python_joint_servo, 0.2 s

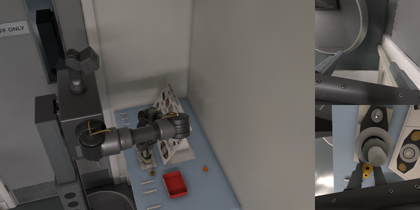R joints 88 -1 -118 120 -67 -15 95, 337 -47 944, 0 0 -100, 92 40 0, 23. L joints -38 10 -10 84 0 -39 2, 71 274 588, 9 0 -100, 21 98 2, 110. Torso joints 864. Camera 113 -1164 2381, 18 71 -68, 97 -26 -1
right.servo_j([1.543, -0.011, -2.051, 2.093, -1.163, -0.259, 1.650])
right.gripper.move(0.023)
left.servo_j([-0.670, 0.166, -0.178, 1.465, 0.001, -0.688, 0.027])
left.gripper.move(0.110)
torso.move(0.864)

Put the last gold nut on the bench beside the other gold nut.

right.servo_j([1.549, -0.007, -2.046, 2.099, -1.163, -0.253, 1.643])
right.gripper.move(0.013)
left.servo_j([-0.670, 0.166, -0.178, 1.465, 0.002, -0.688, 0.027])
